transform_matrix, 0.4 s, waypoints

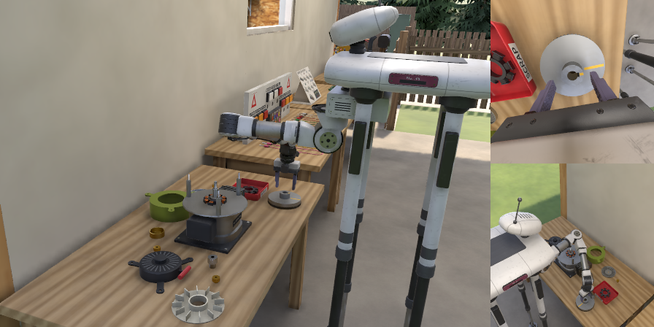R 450 -258 85, 0 0 -100, -100 -2 0, 66. Base. Camera -17 1576 850, 32 -89 -33, -94 -35 3
matrix: 0.017 -1.000 0.004 0.450 -1.000 -0.017 -0.001 -0.258 0.002 -0.004 -1.000 0.085; gripper: 0.066
base: 0.000 0.000 0.000

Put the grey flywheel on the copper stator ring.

matrix: 0.021 -1.000 0.004 0.450 -1.000 -0.021 -0.001 -0.257 0.001 -0.004 -1.000 0.044
